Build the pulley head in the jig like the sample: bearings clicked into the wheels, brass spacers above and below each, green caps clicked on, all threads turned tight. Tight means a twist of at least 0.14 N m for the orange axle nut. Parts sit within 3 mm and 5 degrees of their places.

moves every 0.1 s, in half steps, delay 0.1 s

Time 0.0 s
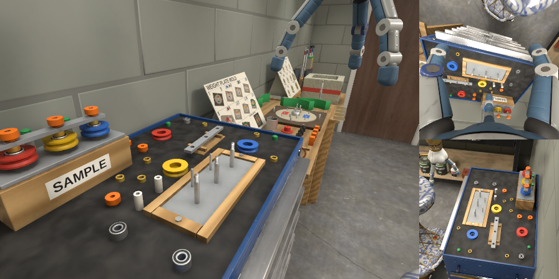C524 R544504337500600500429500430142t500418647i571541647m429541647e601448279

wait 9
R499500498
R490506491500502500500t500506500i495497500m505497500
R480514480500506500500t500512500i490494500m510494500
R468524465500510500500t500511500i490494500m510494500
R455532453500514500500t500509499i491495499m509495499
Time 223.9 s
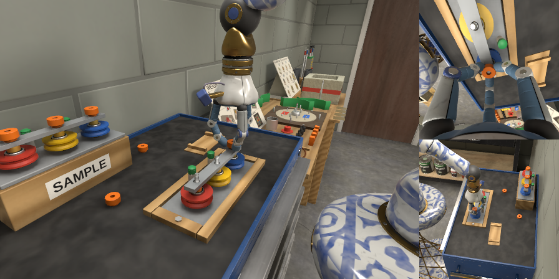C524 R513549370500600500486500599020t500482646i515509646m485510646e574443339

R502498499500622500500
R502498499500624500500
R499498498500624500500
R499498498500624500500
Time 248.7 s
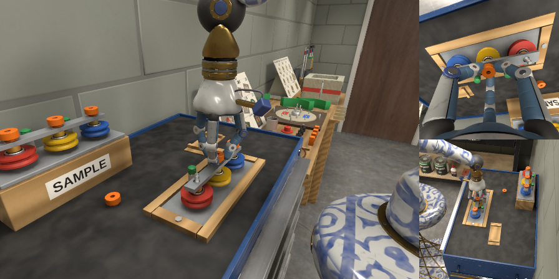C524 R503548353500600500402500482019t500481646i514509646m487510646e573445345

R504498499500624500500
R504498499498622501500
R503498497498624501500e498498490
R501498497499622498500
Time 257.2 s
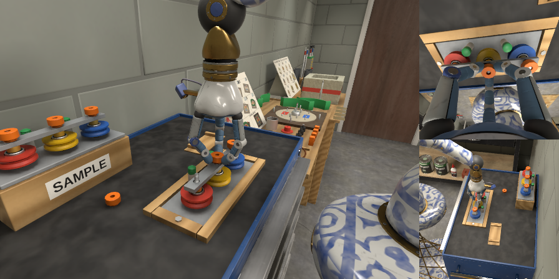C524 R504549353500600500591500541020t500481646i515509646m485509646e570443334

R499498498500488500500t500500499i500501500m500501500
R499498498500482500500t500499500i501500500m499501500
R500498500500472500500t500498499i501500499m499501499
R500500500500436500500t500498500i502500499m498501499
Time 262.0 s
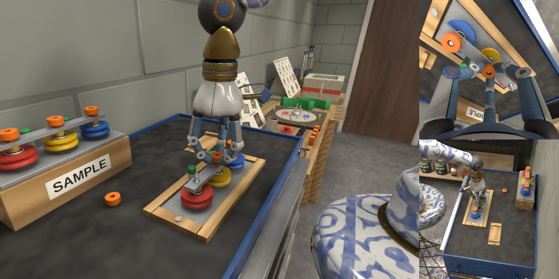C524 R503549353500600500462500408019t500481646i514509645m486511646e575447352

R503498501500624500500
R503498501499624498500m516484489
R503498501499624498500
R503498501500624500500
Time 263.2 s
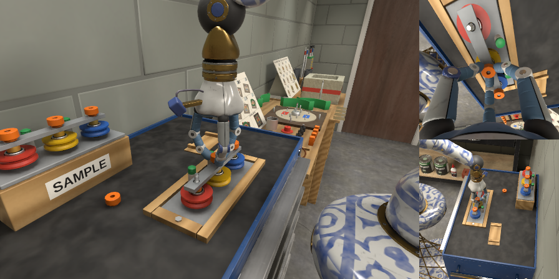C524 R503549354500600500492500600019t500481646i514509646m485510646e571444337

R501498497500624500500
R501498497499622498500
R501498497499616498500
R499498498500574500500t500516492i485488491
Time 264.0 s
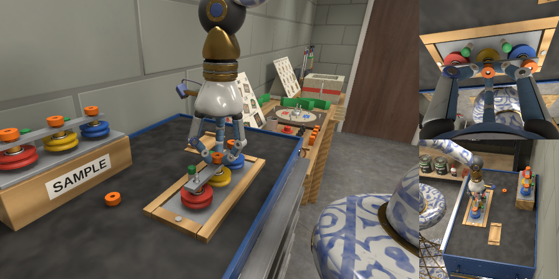C524 R504549354500600500592500540019t500481646i514509646m485509646e570443334

R499498496500486500500t500504498i496497498m504496497
R499498498500480500500t500499500i501500500m499500500
R499500498500470500500t500499500i501500500m499500500
R499500498500436500500t500498500i502500500m499501500e502502512
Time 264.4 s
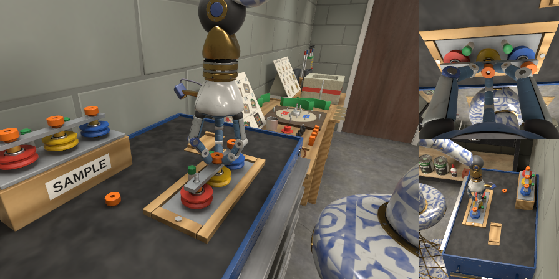C524 R503549354500600500588500547022t500480646i514510646m483509646e570443334

R499500498500402500500t500498500m499501500
R500500500500384500500t500497500i502499499m498502500
R501500497500382500500i502500499m498501500
R500500500500384500500t500499500
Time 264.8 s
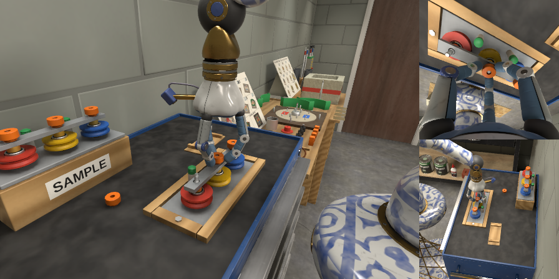C524 R503549353500600500545500589026t500477646i517511646m482511647e571443336

R500500500500382500500t500501500
R500500500500380500500t500501500
R500500500500382500500t500499500i502501500m499501500e504502518
R501500502500382500500t500499500i502501501
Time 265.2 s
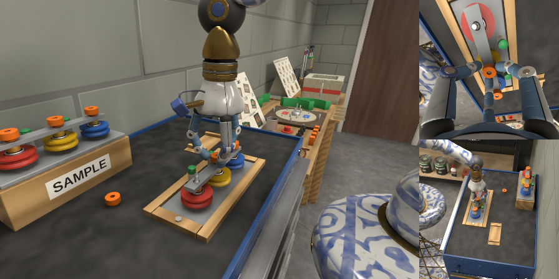C524 R503549353500600500463500593028t500477646i518511646m481511646e571444338

R501500502500382500500i502501501m499501500
R502500499500380500500i502500501
R499498498500380500500m499500500
R500498500500382500500i501500500e507506525
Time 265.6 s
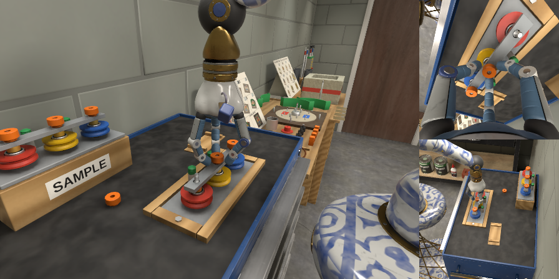C524 R503549353500600500406500533032t500476646i520512646m480512647e572444341

R500500500502382499500
R501500502500384500500
R500500500500382500500
R500500500500382500500e510512537
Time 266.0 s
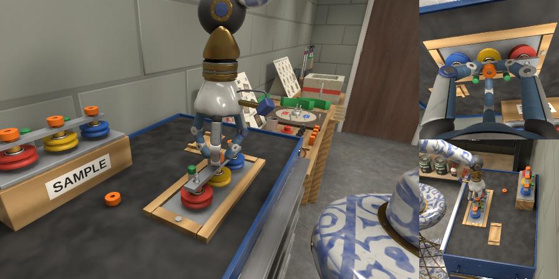C524 R504549353500600500413500451032t500476646i521512647m479512647e573445346

R500500500500384500500
R500500500500382500500
R500500500500382500500
R500500500500382500500
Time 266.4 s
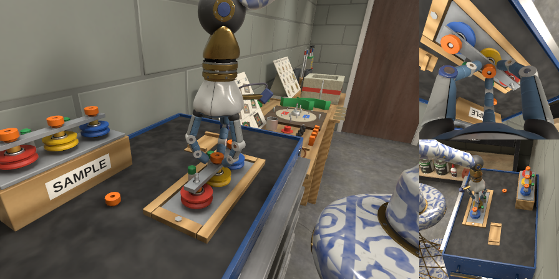C524 R504549353500600500479500402032t500476646i521512647m479512647e575448354

R500500500500382500500e510530560
R500500500500382500500
R500500500500392500500
R500498500500430500500
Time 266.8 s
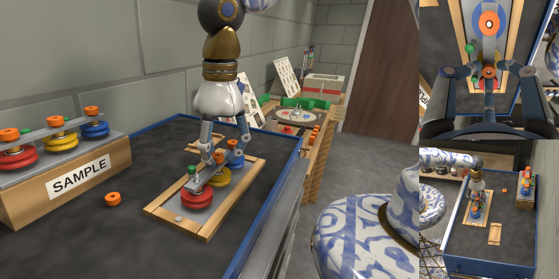C524 R504549353501600500560499420032t500476646i521512647m479512647e577454366

R500498500500472500500
hold
hold
R500500500500506500500t500502500i498499500m503499500
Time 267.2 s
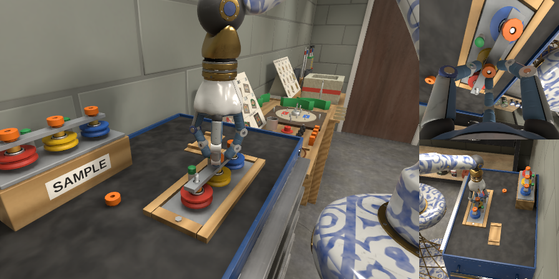C524 R504549353501600500582499443032t500476646i521512647m479512647e577457370

R502500499500512500500t500504500i496498500m504498500
R502500499500518500500t500504500i496498500m504498500
R500500500500528500500t500504500i496498500m504497500
R500500500500562500500t500499500i496498500m504497500
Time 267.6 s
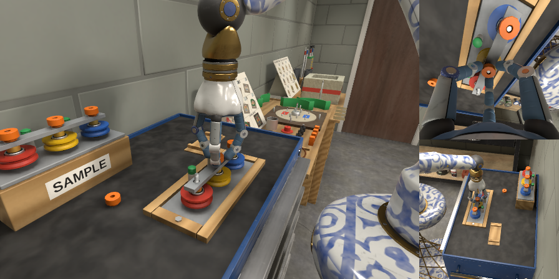C524 R504549353501600500577499436026t500479647i518511647m482510647e577456369

R500500500500596500500t500499500i496497500m505497500
R500500500500612500500t500504499i495498498m505497498
R498500501500616500500t500511496i488494494m512492493
R499500503500618500500t500517493i482490489m518488488
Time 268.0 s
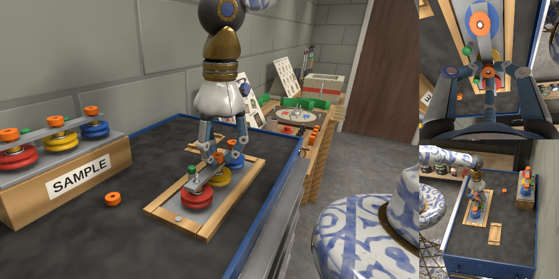C524 R504549353501600500529500404022t500479647i516509647m485511648e576451360

R501498502500618500500t500516492i481489488m519486487e491480454
R501498502500616500500
R501498502500618500500
R501498502500618500500m517485488
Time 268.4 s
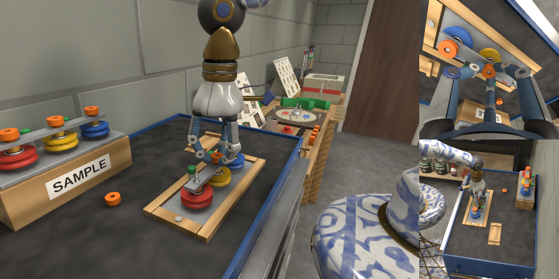C524 R503549353500600500448500415019t500482646i514509646m487511646e574447351

R503498501500616500500
R503498501500618500500
R503498501500616500500
R503498501499616498500e495498487
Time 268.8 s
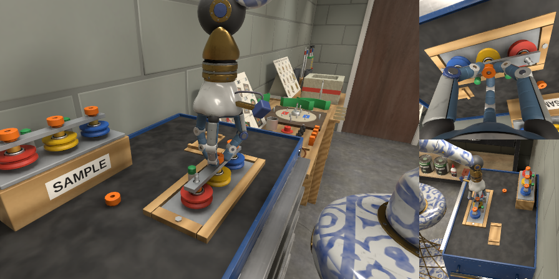C524 R503549353500600500402500483019t500482646i514509646m487511646e573444343

R503498501499616498500
R503498501500616500500
R502498499500612500500
R502498499500596500500
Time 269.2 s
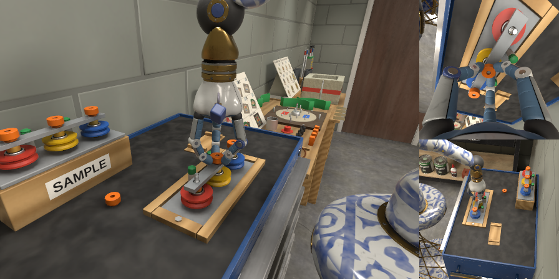C524 R503549353500600500421500561019t500481646i515509646m487511646e571444340

R502498499500580500500
R502498499500570500500
R502498499500566500500
R502498499500566500500
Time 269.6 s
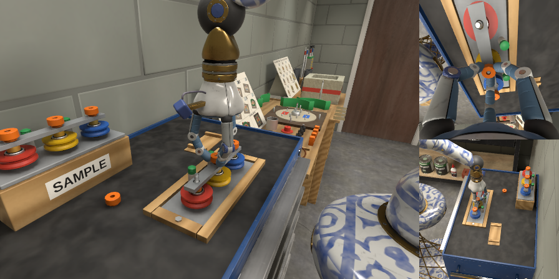C524 R503549354500600500471500596019t500481646i515508646m487511646e571444338

R502498499500568500500
R501498497500568500500i480491488m514484489
R499498498500564500500
R499498498500550500500t500516492i479494488m512482489
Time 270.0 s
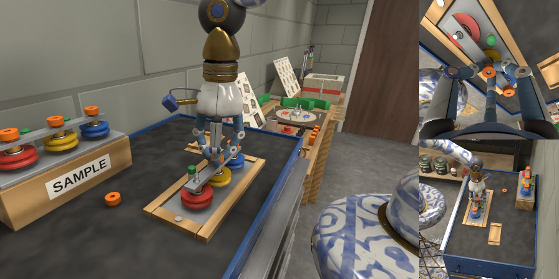C524 R504549354500600500519500598020t500481646i517507646m489513646e570443336

R500500500500498500500i478494488m511481490
hold
Ri477495488m510480490
hold
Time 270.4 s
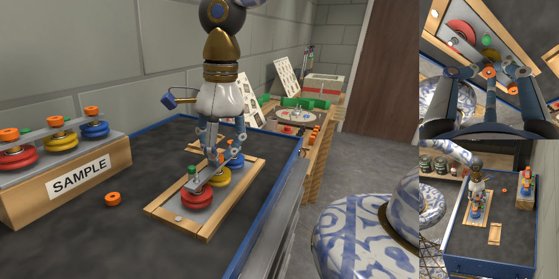C524 R504549354500600500529500596020t500481646i516507646m489513646e570443336

hold
R500498500500498500500t500514493i481492489m513484490
R500498500500496500500t500507497i490497496m506493496
Rt500499500i500500501m499500500
Ri501501500m499500500
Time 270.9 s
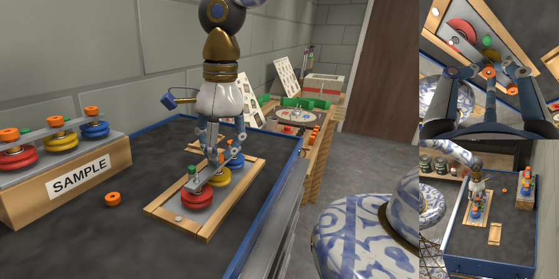C524 R503549354500600500526500596020t500481646i516507646m488513646e570443336

R500500500500500500500t500498500i501501500m499500500
R500498500t500498500i501501499m498500500
R499486498500502500500t500496500i503502500m497501500
R497470497t500495500i504504500m492501500
R481458494500488500500t500497500m493500500
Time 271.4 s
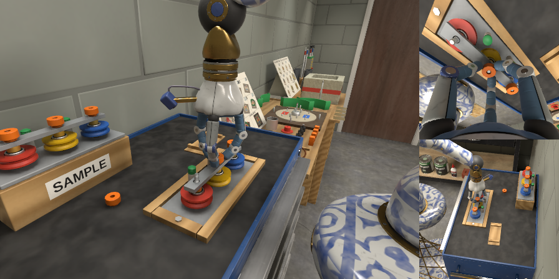C524 R503548353500600500526500596027t500477646i519509646m485514646e571443335

R462456489500470500500m494499500
R438476483500448500500
R423500478500434500500
R414518475500428500500m499499500
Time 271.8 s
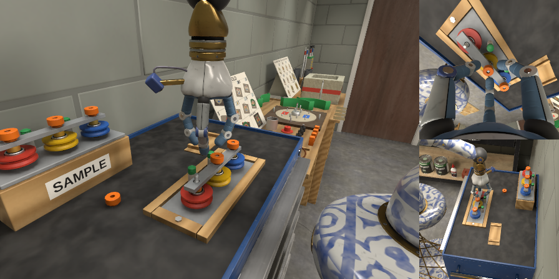C524 R496541351500600500507500600035t500474646i522512646m478514646e569444336

R413526473500428500500
R415530474500430500500
R415530474501428502500e427552538
R414530475499428503500
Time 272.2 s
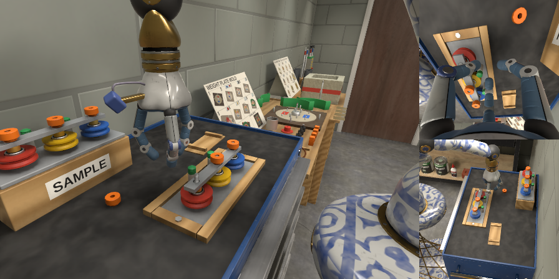C524 R478545346501600500456501590035t500474646i522512647m477513646e553452345

R418528475499430503500
R430524477501438502500
R442520481501452502500
R462512489501468502500
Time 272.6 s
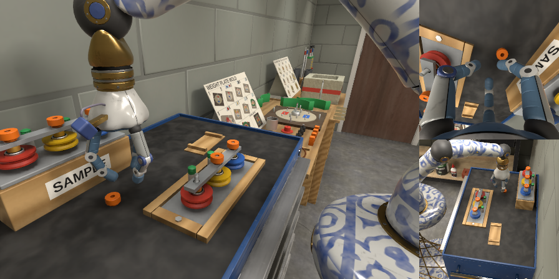C524 R462551341501600500419501558035t500474646i522512647m477513646e538464350

R476508494501480502500
R488502496501488502500
R495502498
R498500501500498500500
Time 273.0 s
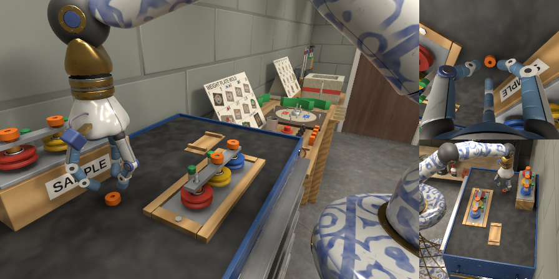C524 R456553339501600500410501543035t500474646i522512647m477513646e533469349

hold
hold
hold
R500508500t500498500i502501500m499501500
R500516500
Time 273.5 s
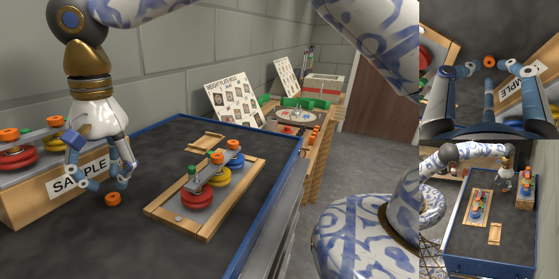C524 R455553339501600500409501542035t500474646i522512647m477513646e533469349

R500522500498500501500
R500522500
R502522499
R502522499
